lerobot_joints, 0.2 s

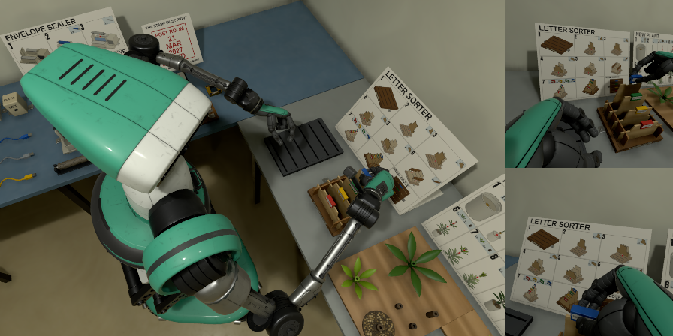R joints 29 33 -14 107 45 -55 36, 599 -155 188, 24 58 -78, 97 -9 24, 8, tips 16 33 124, 23 57 126, 6 56 125, -10 43 56, -22 42 51. L joints 63 72 -69 132 58 -34 79, 438 73 193, -5 -70 -71, -100 7 1, 17, tips 15 -31 125, 23 -63 125, 7 -63 126, -10 -40 66, -21 -39 59. Torso joints 244. Base. Camera 86 -406 1058, 21 44 -87, 89 -46 -2
{"right_j1.pos": 28.8, "right_j2.pos": 32.8, "right_j3.pos": -14.4, "right_j4.pos": 106.6, "right_j5.pos": 45.0, "right_j6.pos": -55.3, "right_j7.pos": 36.4, "right_grip.pos": 9, "right_thumb_x.pos": 15.7, "right_thumb_y.pos": 33.2, "right_thumb_z.pos": 124.2, "right_index_x.pos": 23.4, "right_index_y.pos": 56.9, "right_index_z.pos": 125.7, "right_middle_x.pos": 6.1, "right_middle_y.pos": 55.9, "right_middle_z.pos": 125.1, "right_ring_x.pos": -10.2, "right_ring_y.pos": 43.1, "right_ring_z.pos": 56.0, "right_little_x.pos": -21.8, "right_little_y.pos": 41.5, "right_little_z.pos": 51.2, "left_j1.pos": 62.7, "left_j2.pos": 72.0, "left_j3.pos": -69.4, "left_j4.pos": 131.8, "left_j5.pos": 57.6, "left_j6.pos": -34.0, "left_j7.pos": 79.3, "left_grip.pos": 18, "left_thumb_x.pos": 15.1, "left_thumb_y.pos": -31.0, "left_thumb_z.pos": 124.8, "left_index_x.pos": 23.2, "left_index_y.pos": -62.5, "left_index_z.pos": 125.4, "left_middle_x.pos": 6.8, "left_middle_y.pos": -63.2, "left_middle_z.pos": 125.6, "left_ring_x.pos": -9.9, "left_ring_y.pos": -40.4, "left_ring_z.pos": 65.7, "left_little_x.pos": -21.4, "left_little_y.pos": -39.2, "left_little_z.pos": 59.3, "t1.pos": 244.0, "forward.pos": 0.0, "left.pos": 0.0, "turn_left.pos": 0.0}

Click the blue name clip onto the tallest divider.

{"right_j1.pos": 29.8, "right_j2.pos": 32.7, "right_j3.pos": -15.0, "right_j4.pos": 102.9, "right_j5.pos": 47.6, "right_j6.pos": -53.2, "right_j7.pos": 33.0, "right_grip.pos": 0, "right_thumb_x.pos": 16.7, "right_thumb_y.pos": 43.3, "right_thumb_z.pos": 121.2, "right_index_x.pos": 22.5, "right_index_y.pos": 51.8, "right_index_z.pos": 124.1, "right_middle_x.pos": 5.8, "right_middle_y.pos": 51.5, "right_middle_z.pos": 123.1, "right_ring_x.pos": -10.2, "right_ring_y.pos": 43.6, "right_ring_z.pos": 55.9, "right_little_x.pos": -21.2, "right_little_y.pos": 40.7, "right_little_z.pos": 52.0, "left_j1.pos": 62.7, "left_j2.pos": 72.1, "left_j3.pos": -69.4, "left_j4.pos": 131.8, "left_j5.pos": 57.7, "left_j6.pos": -34.0, "left_j7.pos": 79.2, "left_grip.pos": 17, "left_thumb_x.pos": 15.0, "left_thumb_y.pos": -31.0, "left_thumb_z.pos": 124.8, "left_index_x.pos": 23.2, "left_index_y.pos": -62.7, "left_index_z.pos": 125.7, "left_middle_x.pos": 7.5, "left_middle_y.pos": -63.5, "left_middle_z.pos": 125.4, "left_ring_x.pos": -10.0, "left_ring_y.pos": -40.3, "left_ring_z.pos": 65.9, "left_little_x.pos": -21.1, "left_little_y.pos": -39.2, "left_little_z.pos": 59.4, "t1.pos": 243.9, "forward.pos": 0.0, "left.pos": 0.0, "turn_left.pos": 0.0}
